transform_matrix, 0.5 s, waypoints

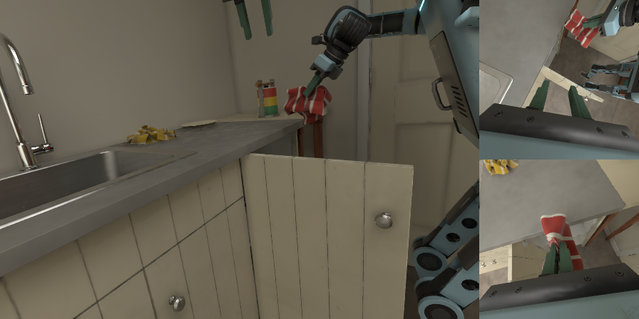R 431 -24 1032, 65 -10 -75, -14 -99 0, 5. L 452 267 1186, 10 -46 -88, -98 -18 -1, 38. Base. Camera 188 819 1064, 52 -81 -26, -85 -51 -12
right matrix: 0.744 -0.141 0.653 0.431 -0.104 -0.990 -0.095 -0.024 0.660 0.003 -0.751 1.032; gripper: 0.005
left matrix: 0.151 -0.984 0.096 0.452 -0.868 -0.179 -0.464 0.267 0.474 -0.013 -0.881 1.186; gripper: 0.038
base: 0.000 0.000 0.000

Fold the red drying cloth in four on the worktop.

right matrix: 0.746 -0.154 0.649 0.434 -0.113 -0.988 -0.104 -0.024 0.657 0.004 -0.754 1.031; gripper: 0.000
left matrix: 0.153 -0.984 0.092 0.456 -0.868 -0.178 -0.463 0.267 0.472 -0.009 -0.881 1.186
base: 0.002 0.000 0.000
